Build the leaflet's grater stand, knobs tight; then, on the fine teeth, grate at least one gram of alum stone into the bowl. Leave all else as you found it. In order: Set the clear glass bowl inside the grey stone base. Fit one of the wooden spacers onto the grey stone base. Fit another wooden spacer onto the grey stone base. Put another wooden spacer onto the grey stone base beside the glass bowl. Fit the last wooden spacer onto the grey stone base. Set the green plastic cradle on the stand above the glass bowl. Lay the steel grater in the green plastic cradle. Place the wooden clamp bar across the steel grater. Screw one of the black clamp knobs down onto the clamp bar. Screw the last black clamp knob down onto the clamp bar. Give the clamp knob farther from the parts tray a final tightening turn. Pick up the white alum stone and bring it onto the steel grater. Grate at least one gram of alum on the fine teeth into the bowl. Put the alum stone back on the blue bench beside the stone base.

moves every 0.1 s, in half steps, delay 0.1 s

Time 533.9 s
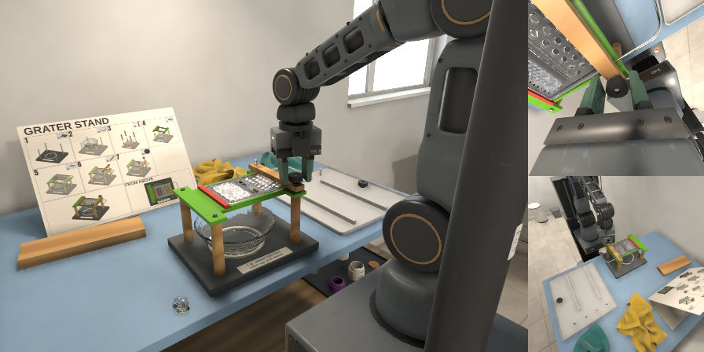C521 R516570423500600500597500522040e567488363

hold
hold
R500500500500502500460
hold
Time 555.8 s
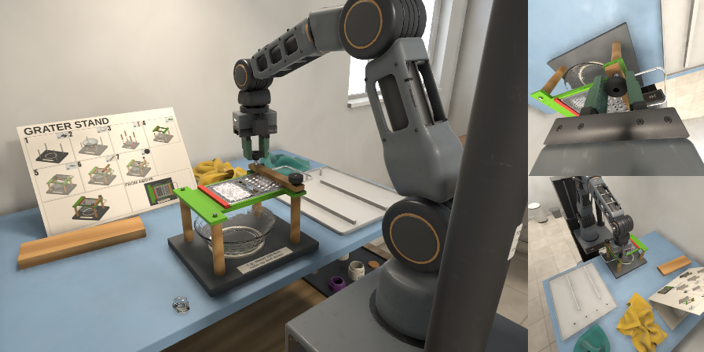C521 R494567454500600500592500539031e545494391

R500512500
R500510500
R500510500
R500500500
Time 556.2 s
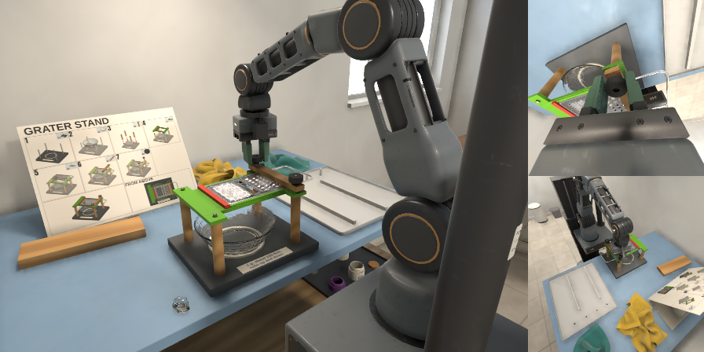C521 R494569454500600500592500539031e545495391

hold
hold
hold
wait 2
R500500500500550500500
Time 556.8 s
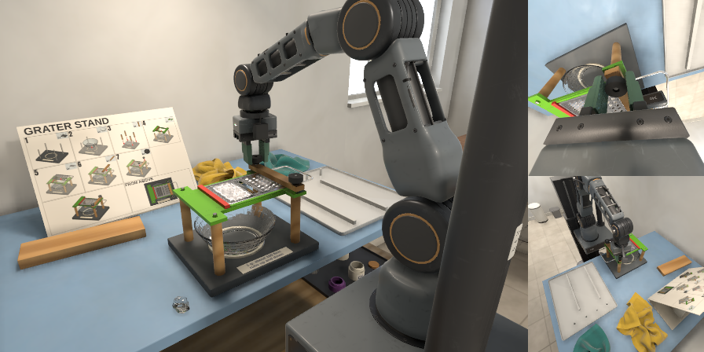C521 R494569454500600500592500539031e545495391

R500500500500598500500
R500500500500614500500
R498500500500614500500
R498500500500616502500
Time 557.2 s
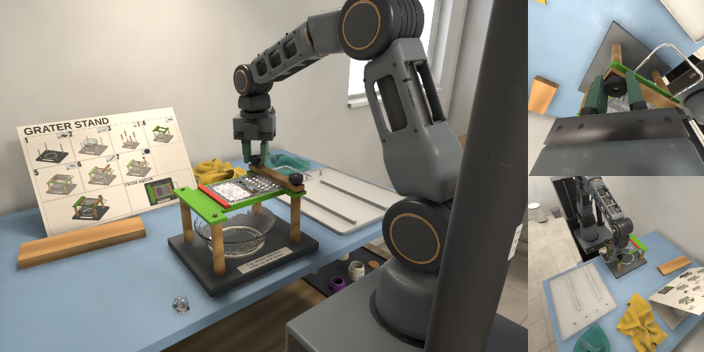C521 R494569454500600500596500471031e545495391

R498500500500618502500
R498500502500616502500
R498500502500616502500
R498500502500616502500
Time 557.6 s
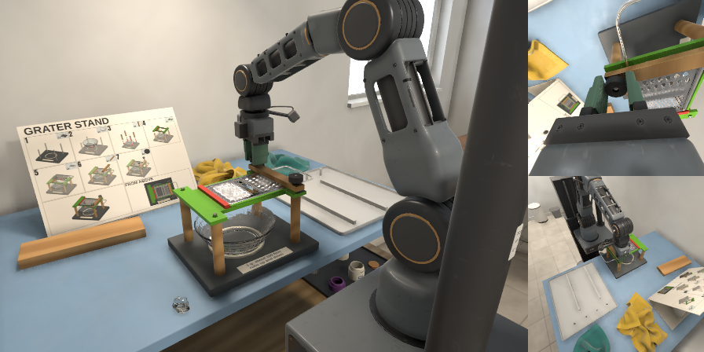C521 R494569454501600500538500407031e545495391

R498500502500616502500
R498500502500618502500
R498500502500616502500
R498500504502618502500
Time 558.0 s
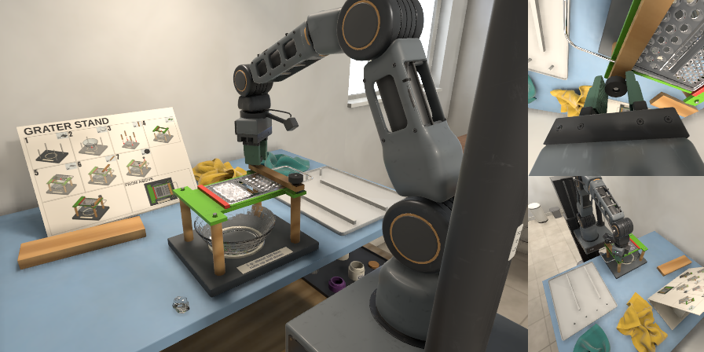C521 R494569454501600500452500412031e545495391

R498500504502618502500
R498500504502616502500
R498500504502616502500
R498500504502616502500
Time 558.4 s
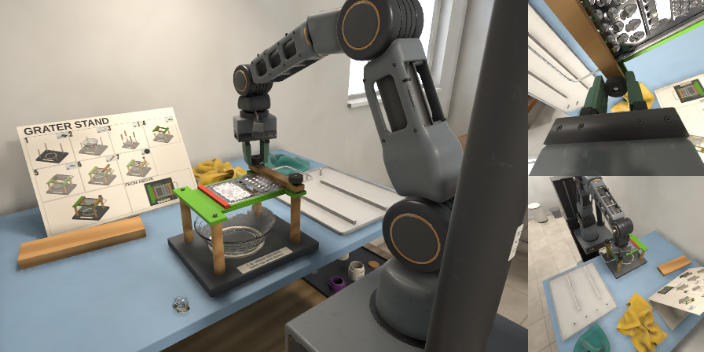C521 R494569454500600500402500481031e545495391

R498500504502618502500
R498500504502616502500
R500500504502616502500
R500500504502616502500
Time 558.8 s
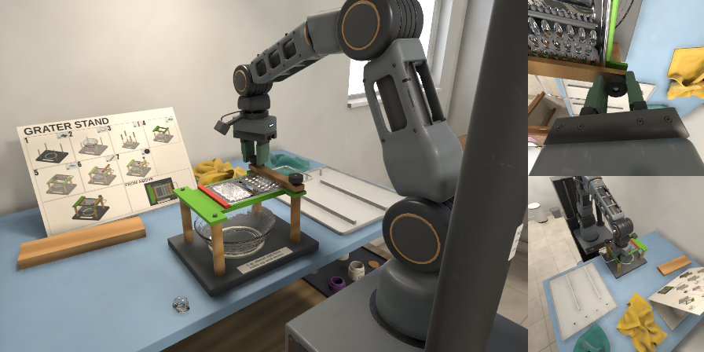C521 R494569454500600499417501556031e544495391

R500500504502616500500
R500500504502616500500
R500500502502618502500
R500500502502616500500
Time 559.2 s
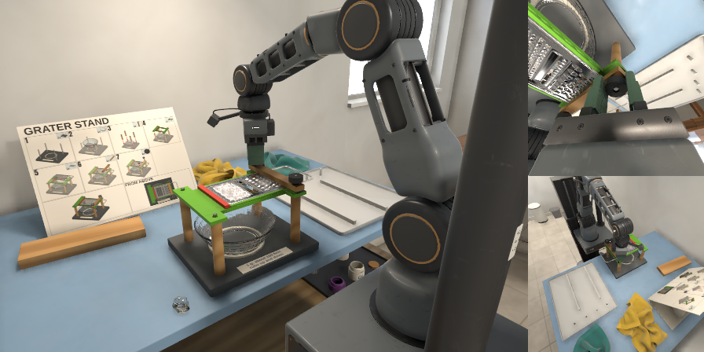C521 R494569454500600499501501600031e544495391

R500500502500608500500
R500500502500568500500
hold
hold
